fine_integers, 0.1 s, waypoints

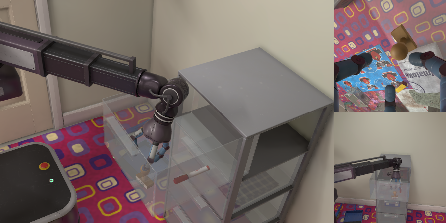R 396 -552 113, -34 0 -94, 47 -86 -17, 60, tips 0 -37 146, 33 19 146, -33 19 146. Camera -43 -1296 1031, 43 64 -64, 86 -51 7
39586,-55218,11259,-29043,-7853,5123,5992,0,-3739,14621,3286,1941,14642,-3333,1893,14622

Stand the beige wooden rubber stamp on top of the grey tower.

39608,-55210,9401,-29074,-7887,5063,6109,0,-3747,14619,3252,1932,14636,-3411,1969,14657
